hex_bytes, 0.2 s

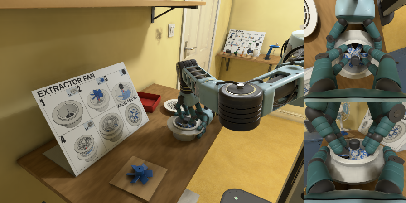R 164 477 734, -80 11 -58, -59 -1 81, 112, tips 20 -68 130, 19 70 129, -19 70 130, -19 -70 129. L 166 439 734, 16 98 11, 59 0 -81, 35, tips 18 25 131, 19 -25 131, -19 -25 131, -19 25 131. Base. Camera 520, 1 45 89, 100 -2 0

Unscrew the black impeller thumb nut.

800800800800800800000800800800800800800800800800800800800800800800800800800B07800800800800800800800800800800800800800800800
